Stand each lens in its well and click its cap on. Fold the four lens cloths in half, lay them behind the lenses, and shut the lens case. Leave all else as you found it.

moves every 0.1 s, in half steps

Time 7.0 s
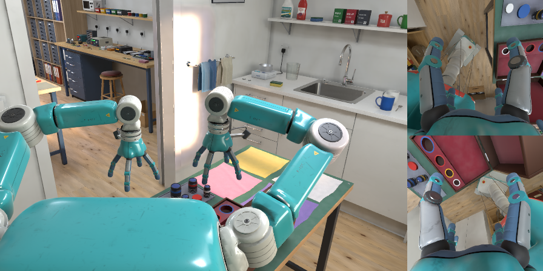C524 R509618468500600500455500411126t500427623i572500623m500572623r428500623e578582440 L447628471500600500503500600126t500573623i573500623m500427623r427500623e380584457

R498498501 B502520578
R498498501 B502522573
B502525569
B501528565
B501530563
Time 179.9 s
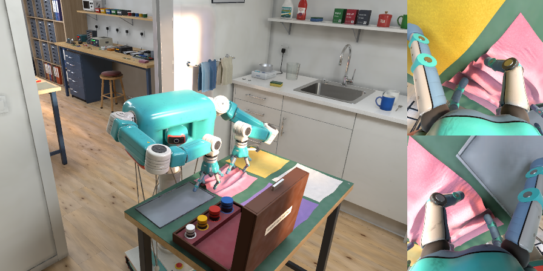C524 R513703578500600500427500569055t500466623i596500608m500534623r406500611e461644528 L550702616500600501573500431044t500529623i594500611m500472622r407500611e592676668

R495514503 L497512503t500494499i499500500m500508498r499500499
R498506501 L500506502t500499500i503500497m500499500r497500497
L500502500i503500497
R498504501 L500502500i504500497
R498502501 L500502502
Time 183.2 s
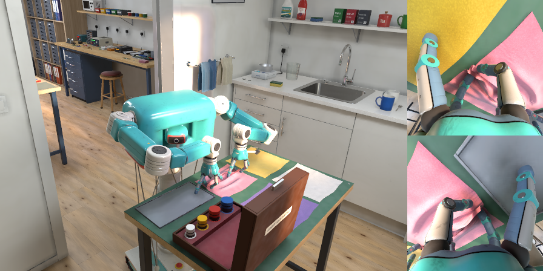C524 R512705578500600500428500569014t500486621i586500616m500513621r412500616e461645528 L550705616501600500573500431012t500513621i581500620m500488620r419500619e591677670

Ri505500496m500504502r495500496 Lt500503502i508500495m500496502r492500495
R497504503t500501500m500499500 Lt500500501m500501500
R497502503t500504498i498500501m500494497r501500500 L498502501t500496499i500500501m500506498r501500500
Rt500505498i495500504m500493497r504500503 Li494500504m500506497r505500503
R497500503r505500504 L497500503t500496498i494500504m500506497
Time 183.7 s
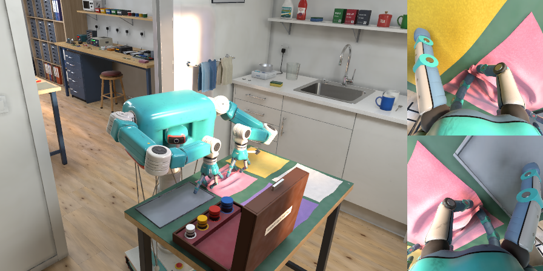C524 R512705579500600500428500569009t500487620i589500614m500510619r409500613e460645528 L550705616500600500573500431008t500512621i587500616m500491619r414500616e592677669

Ri494500504r506500504 Lt500496499i497500502r506500503
R498500501t500503499i494500504m500498499 Li497500502r506500503
Rt500502500i494500503r505500503 Li497500502m500502500r506500503
Ri494500503m500498500r506500503 Lt500497499
Rt500502500i494500503r506500503 Lr503500502
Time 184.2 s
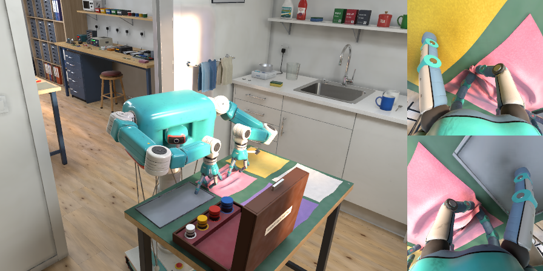C524 R512705579500600500427500569004t500490620i583500618m500508619r416500617e460645528 L550705616500600500573500431005t500510621i582500619m500493619r421500620e591677670

Ri494500503m500497499r506500503 Lt500496499m500503499r503500502
Rt500503499r506500503
Ri495500503m500496498 Lm500504499
hold
Rt500503499 L498502501t500496498m500504498
R500500502i496500502 L498500501t500495498m500505498
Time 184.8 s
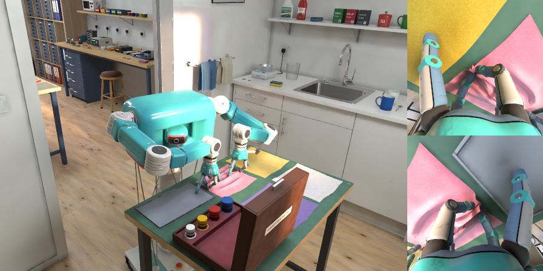C524 R512705579500600500427500569003t500491620i580500620m500507619r423500621e461645528 L550705616500600500573500431003t500510621i581500620m500493620r424500622e591677670

R500494502500500498500i497500501 L498494501
R500490502 L500488502e509486498
R500484500i497500501 L500482500e505494495
R500480500i498500501 L500480500m500505497e496508491
R500476500 L500478498t500496498
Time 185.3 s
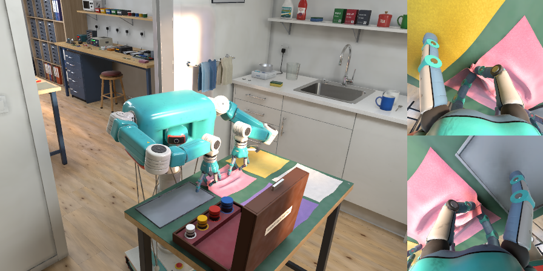C524 R512702579500600500427500569002t500492620i576500621m500507619r424500622e460644527 L550702616500600501573500431001t500508621i581500620m500494620r424500622e592677668

R500474498498500500500 L503478497
R503472497499500498500 L502484499
R505472497499500498500 L500494500
R502480499
hold
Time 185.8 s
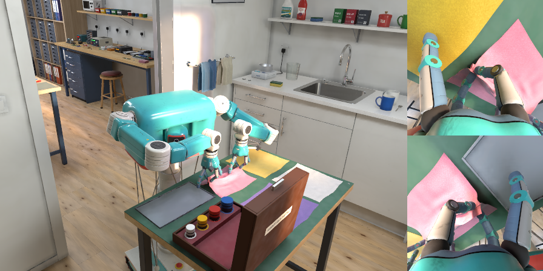C524 R513696578502600499427502569002t500492620i576500622m500507619r424500622e460640527 L550700616500600500573500431000t500508621i581500620m500494620r424500622e592676666

hold
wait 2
R503492497 L503490497e510486500
R508484492 L506480491e517474496
R511476486 L511470488498500500500e519460490
R512470482501500502500 L514464485e523450491
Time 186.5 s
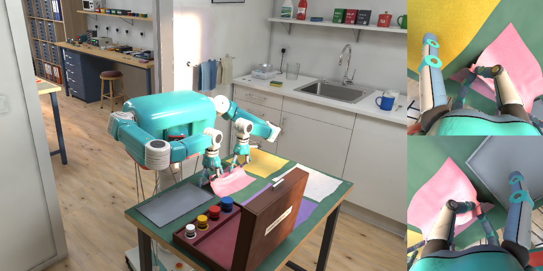C524 R515693576501600499427502569002t500492620i576500622m500507619r424500622e460638527 L552696614500600500573500431000t500508621i581500620m500494620r424500622e595670665

R512468482 L514462483e522444487
R514466483 L512462482e519444488
R512466484 L510462484e517444490
R512464484 L510460484e516442492
R512466484 L510460486e512446493
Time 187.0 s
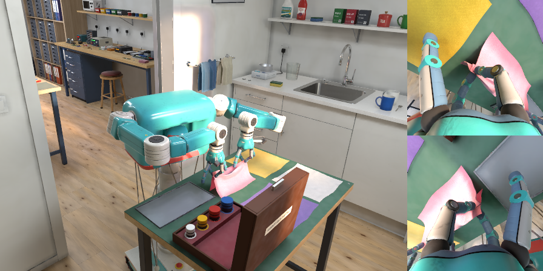C524 R518685571500600500427500569002t500492620i576500622m500507619r424500622e460634526 L555686609500600499573500431000t500508621i581500620m500494620r424500622e600655662

R512464482499500498500 L511460486498500500500e508448494
R510464484 L510460486e508448494
R510464484498500500500 L510460486499500498500e506448493
R510462484499500498500 L510460484499500498500e504450493
R510460484497500497500 L510458486497500497500e501446496
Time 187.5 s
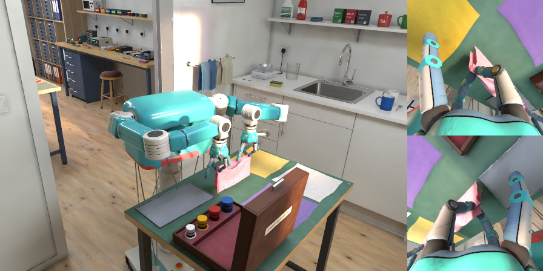C524 R522675566502600499427502569002t500492620i576500622m500507619r424500622e460628526 L559676604501600498573498431000t500508621i581500620m500494620r424500622e602640660

R510462486497500497500 L507458487497500497500e500448498
R510458486497500497500 L507458487497500497500e499450498
R508460485497500497500 L507460487499500498500e497458493
R510460486497500495500e501488502 L505458487497500495500e496466491
R507470489e500488502 L504468491
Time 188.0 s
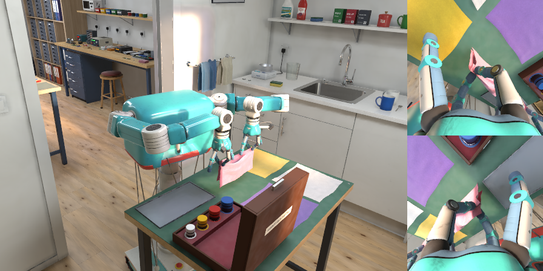C524 R524665562505600496427506569002t500492620i576500622m500507619r424500622e460623527 L561665601504600496573494432000t500508621i581500620m500494620r424500622e602628658

R504476493499500498500 L504476493
R501486496 L500486498
hold
hold
hold
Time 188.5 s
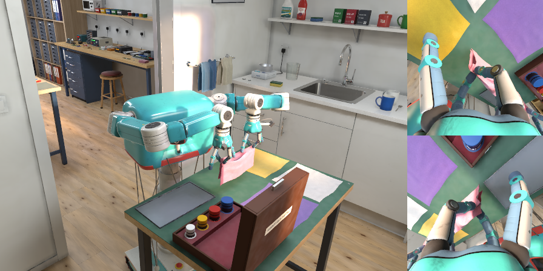C524 R525662561506600495428507569002t500492620i576500622m500507619r424500622e459620527 L561662599505600495573493432000t500508621i581500620m500494620r424500622e601627657

hold
hold
hold
hold
hold
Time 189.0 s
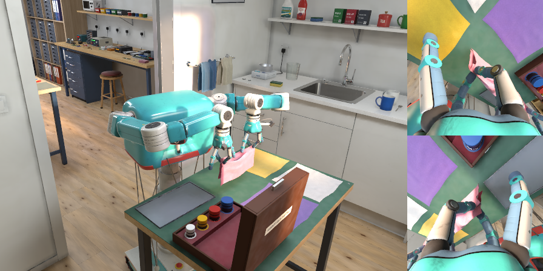C524 R525662561506600495428507569002t500492620i576500622m500507619r424500622e459620527 L561662600505600495573493432000t500508621i581500620m500494620r424500622e601627658

hold
hold
hold
R500496500 L500496498
R501492486498498500500 L501492486499500498500e498488491
